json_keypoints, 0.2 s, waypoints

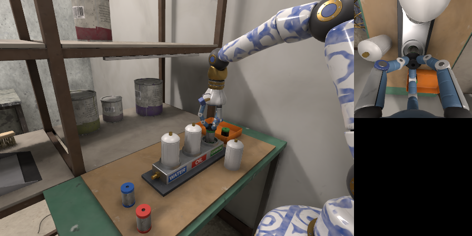R 525 -151 149, 0 1 -100, 90 -44 0, 20, tips 0 -18 146, 16 7 146, -16 8 145. Base. Camera 151 445 460, 64 -67 -38, -72 -70 3
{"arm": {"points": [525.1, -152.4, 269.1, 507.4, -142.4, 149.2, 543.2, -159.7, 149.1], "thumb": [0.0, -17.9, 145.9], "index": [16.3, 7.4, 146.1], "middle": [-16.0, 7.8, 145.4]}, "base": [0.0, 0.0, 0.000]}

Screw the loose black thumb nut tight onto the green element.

{"arm": {"points": [526.5, -152.7, 270.0, 518.8, -141.1, 150.2, 533.9, -161.3, 149.9], "thumb": [0.0, -4.1, 139.0], "index": [-5.2, -1.7, 133.5], "middle": [1.0, 0.8, 136.4]}, "base": [0.1, -0.1, 0.000]}
